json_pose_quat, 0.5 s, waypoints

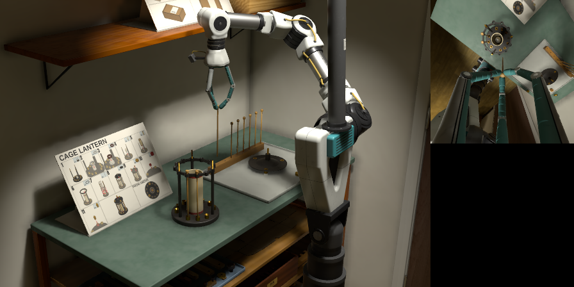R 445 14 417, -1 -1 -100, 13 -99 1, 6, tips 0 -8 199, 8 5 199, -9 5 199. Base. Camera -777 1592 1108, 57 -73 -38, -79 -61 0
{"arm": {"position": [0.445, 0.014, 0.417], "rotation": [0.006, 0.998, 0.065, -0.007], "gripper": 0.006, "thumb": [0.000, -0.008, 0.199], "index": [0.008, 0.005, 0.199], "middle": [-0.009, 0.005, 0.199]}, "base": [0.000, 0.000, 0.000]}

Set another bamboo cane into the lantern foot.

{"arm": {"position": [0.428, 0.098, 0.426], "gripper": 0.000, "thumb": [0.000, 0.003, 0.194], "index": [-0.008, -0.004, 0.192], "middle": [0.007, -0.004, 0.192]}}
